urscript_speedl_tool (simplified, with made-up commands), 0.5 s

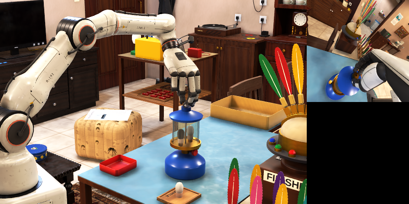R 120 480 1603, 0 100 0, 47 0 -88, 21, tips 21 43 177, 34 86 178, 9 84 178, -14 57 94, -30 56 85. Camera 1549, 0 29 96, 100 0 0

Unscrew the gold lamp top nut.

speedl(in_tool([-0.001, 0.000, -0.001, 0.00, -0.01, -1.00]), a=5)
rq_move(252)
set_thumb([0.004, 0.048, -0.014])
set_index([-0.003, -0.028, -0.008])
set_middle([0.000, -0.017, -0.009])
set_ring([0.000, 0.001, -0.010])
set_little([0.001, 0.002, -0.009])
